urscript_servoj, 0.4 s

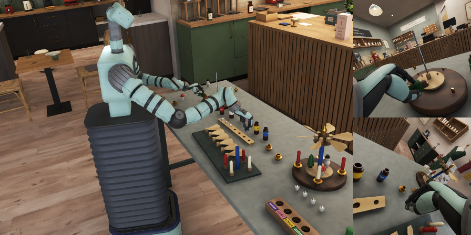R joints 46 31 -31 77 45 -100 95, 606 -264 118, 0 0 -100, 83 -56 0, 0, tips 12 36 104, 18 44 105, 3 41 105. L joints 4 45 -27 113 -1 -67 121, 473 314 82, 56 -15 -82, -69 -64 -35, 7, tips 13 -26 104, 14 -54 105, 6 -38 53. Torso joints 317. Base. Camera 203 -1643 928, 4 89 -45, 99 -9 -10
servoj([0.8007, 0.5463, -0.5341, 1.3363, 0.7833, -1.7517, 1.6581]) # right
rq_move(255) # right
set_thumb([0.012, 0.036, 0.104]) # right
set_index([0.018, 0.044, 0.105]) # right
set_middle([0.003, 0.041, 0.105]) # right
servoj([0.0661, 0.7804, -0.4706, 1.9744, -0.0216, -1.1671, 2.1127]) # left
rq_move(232) # left
set_thumb([0.013, -0.026, 0.104]) # left
set_index([0.014, -0.054, 0.105]) # left
set_middle([0.006, -0.038, 0.053]) # left
set_torso([0.317])
set_base([0.000, 0.000, 0.0000])

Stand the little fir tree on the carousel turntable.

servoj([0.8008, 0.5469, -0.5331, 1.3384, 0.7845, -1.7540, 1.6587]) # right
set_thumb([0.013, 0.040, 0.103]) # right
set_index([0.018, 0.042, 0.104]) # right
set_middle([0.003, 0.040, 0.104]) # right
servoj([0.1709, 0.8137, -0.4890, 2.1320, 0.3606, -1.5484, 1.8843]) # left
rq_move(255) # left
set_thumb([0.014, -0.037, 0.101]) # left
set_index([0.015, -0.043, 0.102]) # left
set_base([0.000, 0.000, -0.0002])
